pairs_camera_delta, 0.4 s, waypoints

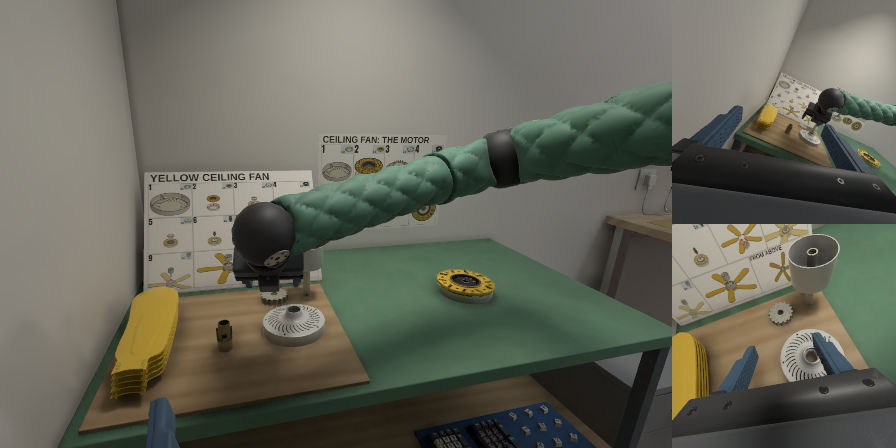R -119 107 691, -10 45 89, 99 -1 12, 76. L -166 143 216, -37 -35 86, 92 -27 28, 110. Base. Camera 416, 3 -96 -29

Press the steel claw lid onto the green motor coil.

R: position x=-12 y=+18 z=+65 rotation rx=+0.3 ry=-0.1 rz=+0.3 | L: position x=+0 y=+0 z=+0 rotation rx=-0.1 ry=+0.0 rz=+0.1 | base forward=+0 left=+0 turn_left=+0.0
